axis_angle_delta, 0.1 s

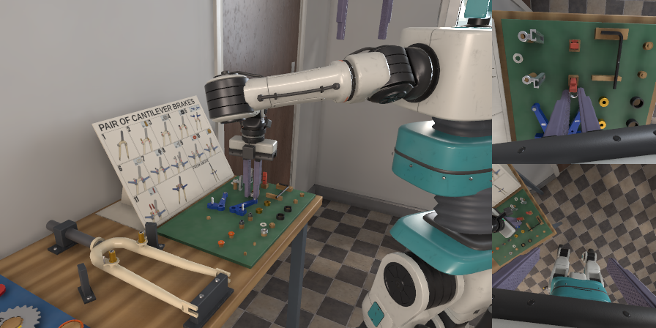R 366 73 469, 0 0 -100, 0 -100 0, 128. L 369 393 28, 0 0 -100, -64 -77 0, 16. Base. Camera -550 754 513, 87 -32 -37, -34 -94 1

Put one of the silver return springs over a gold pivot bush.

right position: 0.0 0.0 0.0
left position: 0.0 0.0 2.9; gripper: 0.0
